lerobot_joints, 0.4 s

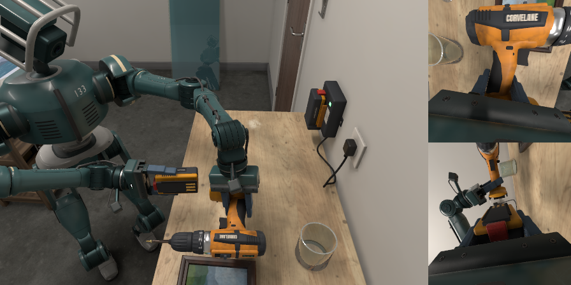R joints 107 11 -124 110 -19 -53 42, 503 131 140, 69 72 -5, -4 -2 -100, 72. L joints 95 22 -80 47 83 -85 152, 677 210 121, 27 -8 -96, -77 -61 -17, 42. Torso joints 322. Camera 962 -82 695, -60 47 -65, 64 77 -3
{"right_j1.pos": 106.6, "right_j2.pos": 10.8, "right_j3.pos": -123.6, "right_j4.pos": 110.0, "right_j5.pos": -18.7, "right_j6.pos": -53.1, "right_j7.pos": 41.8, "right_grip.pos": 65, "left_j1.pos": 94.7, "left_j2.pos": 22.5, "left_j3.pos": -80.3, "left_j4.pos": 46.9, "left_j5.pos": 83.1, "left_j6.pos": -85.0, "left_j7.pos": 151.6, "left_grip.pos": 39, "t1.pos": 322.3}

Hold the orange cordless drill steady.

{"right_j1.pos": 104.7, "right_j2.pos": 7.4, "right_j3.pos": -121.9, "right_j4.pos": 105.5, "right_j5.pos": -14.6, "right_j6.pos": -55.2, "right_j7.pos": 41.1, "right_grip.pos": 56, "left_j1.pos": 94.7, "left_j2.pos": 23.4, "left_j3.pos": -79.8, "left_j4.pos": 48.1, "left_j5.pos": 83.5, "left_j6.pos": -84.7, "left_j7.pos": 152.1, "left_grip.pos": 30, "t1.pos": 322.8}
